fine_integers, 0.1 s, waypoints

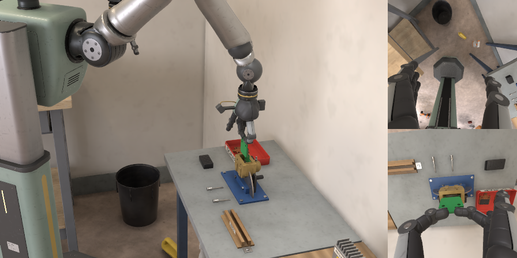R 223 -639 176, 0 1 -100, 78 63 0, 8, tips 0 -15 128, 23 88 140, 0 11 130, -23 78 145. L 484 -33 317, 0 0 -100, 0 -100 0, 126, tips 0 76 145, 23 -74 147, 0 -74 147, -23 -74 147. Base. Camera -1090 -1027 912, 82 35 -46, 40 -92 1
22286,-63891,17632,-13569,-28309,-74,828,0,-1521,12840,2303,8849,14040,0,1077,13007,-2303,7818,14466,48450,-3312,31683,-31395,-2,32,12610,0,7575,14486,2303,-7408,14653,0,-7408,14653,-2303,-7408,14653,0,0,0

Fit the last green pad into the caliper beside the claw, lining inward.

22327,-63850,16052,-13323,-28381,-112,0,0,-350,12126,2303,8939,13935,0,-811,11792,-2303,7782,14482,48407,-3255,31698,-31403,4,16,12610,0,7575,14485,2303,-7408,14653,0,-7408,14653,-2303,-7408,14653,-10,14,-6
